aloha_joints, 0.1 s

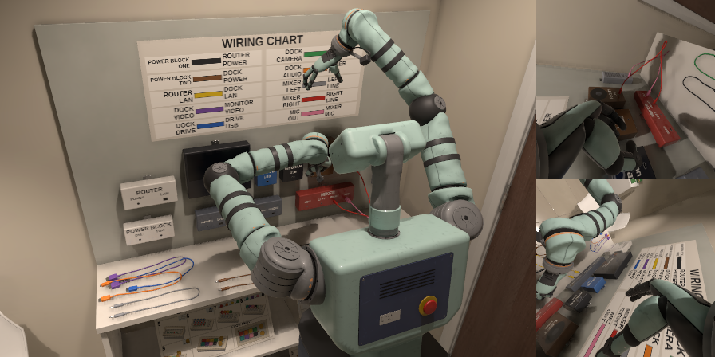R joints 142 44 -69 49 145 -117 -1, 535 -81 606, 44 -29 -85, 27 94 -19, 81, tips 13 -10 103, 18 89 104, 3 90 105. L joints 108 38 -68 102 85 -79 33, 529 -67 304, 55 17 -82, -29 96 0, 12, tips 14 -22 90, 15 -56 91, 5 -36 62. Torso joints 202. Base. Camera -507 479 921, 82 -30 -48, -34 -94 1
[1.884, 0.664, -1.188, 1.786, 1.489, -1.383, 0.575, 0.14, 0.014, -0.022, 0.090, 0.015, -0.056, 0.091, 0.005, -0.036, 0.062, 2.473, 0.760, -1.197, 0.854, 2.527, -2.038, -0.021, 1.00, 0.013, -0.010, 0.103, 0.018, 0.089, 0.104, 0.003, 0.090, 0.105, 0.202, 0.000, 0.000, 0.000]

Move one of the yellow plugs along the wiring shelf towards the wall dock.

[1.845, 0.799, -1.194, 1.926, 1.442, -1.405, 0.601, 0.15, 0.014, -0.022, 0.090, 0.015, -0.056, 0.091, 0.005, -0.037, 0.062, 2.473, 0.760, -1.197, 0.854, 2.527, -2.039, -0.021, 1.00, 0.013, -0.010, 0.103, 0.018, 0.089, 0.104, 0.003, 0.090, 0.105, 0.202, 0.000, 0.000, 0.000]
